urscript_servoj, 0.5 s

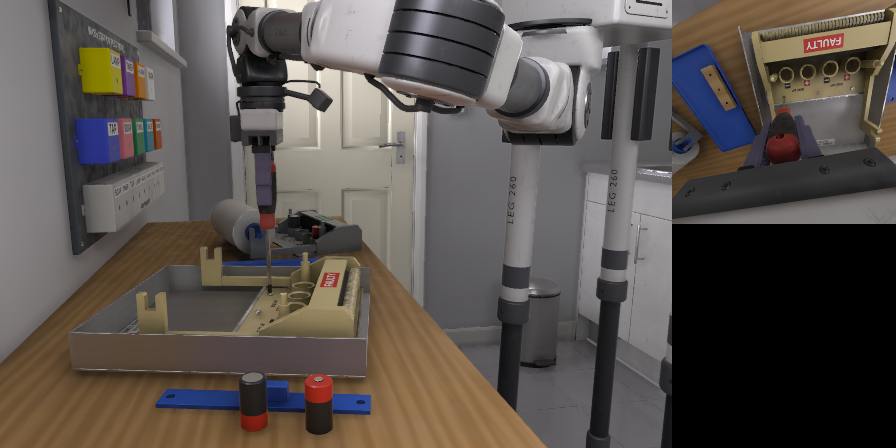R joints -34 96 77 123 78 98 116, 587 -187 172, 0 0 -100, 45 90 0, 31. Torso joints 673. Base. Camera 861 565 278, -45 -87 -19, -89 46 -1
servoj([-0.5880, 1.6728, 1.3398, 2.1399, 1.3544, 1.7054, 2.0248])
rq_move(184)
set_torso([0.673])
set_base([0.000, 0.000, 0.0000])

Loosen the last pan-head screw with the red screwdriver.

servoj([-0.6045, 1.7358, 1.3805, 2.1377, 1.3191, 1.6373, 1.3071])
rq_move(207)
set_base([0.000, 0.000, -0.0001])
